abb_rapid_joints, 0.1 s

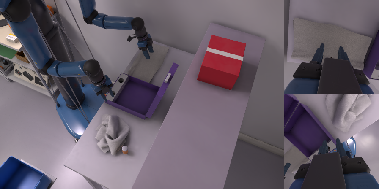R joints -3 -6 126 1 -106 33, 427 -197 134, 23 2 -97, -49 -86 -14, 30. L joints 1 -6 112 0 -86 2, 470 223 66, 34 0 -94, 5 -100 2, 48. Torso joints 790. Base. Camera 882 -717 1195, -24 48 -84, 90 44 -1
T_ROB_R: MoveAbsJ [-2.6,-5.6,125.6,0.7,-106.4,33.1], vmax, fine, tool0;
T_ROB_R: g_MoveTo 30.5;
T_ROB_L: MoveAbsJ [1.4,-6.1,112.1,0.4,-86.0,1.8], vmax, fine, tool0;
T_ROB_L: g_MoveTo 48.1;
Set_torso [789.9];
Set_base [0.0,0.0,0.0];

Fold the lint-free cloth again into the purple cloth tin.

T_ROB_R: MoveAbsJ [7.1,-4.9,124.0,1.9,-108.3,16.5], vmax, fine, tool0;
T_ROB_L: MoveAbsJ [0.4,-5.8,111.6,-0.2,-85.6,-0.1], vmax, fine, tool0;
Set_base [0.1,0.0,0.0];
